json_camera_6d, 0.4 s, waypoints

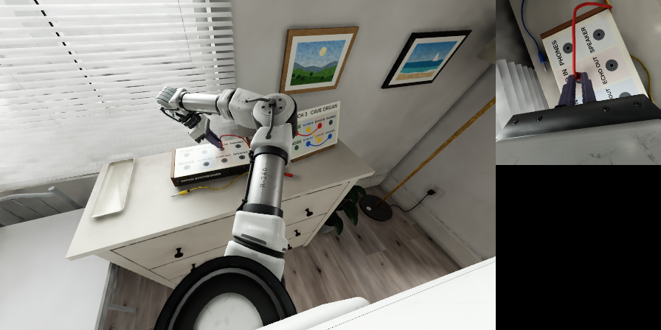R -118 -87 662, 58 52 63, 9 72 -69, 13. Base. Head -15 47. Camera 507, 0 -69 -73
{"arm": {"position": [-0.118, -0.087, 0.662], "rotation": [0.812, -0.451, -0.371, 0.088, 0.723, -0.685], "gripper": 0.013}, "base": [0.000, 0.000, 0.000], "head": [-0.256, 0.814]}

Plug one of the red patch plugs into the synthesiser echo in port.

{"arm": {"position": [-0.118, -0.075, 0.676], "rotation": [0.818, -0.448, -0.361, 0.088, 0.718, -0.691], "gripper": 0.000}, "base": [0.000, 0.000, 0.000], "head": [-0.255, 0.814]}
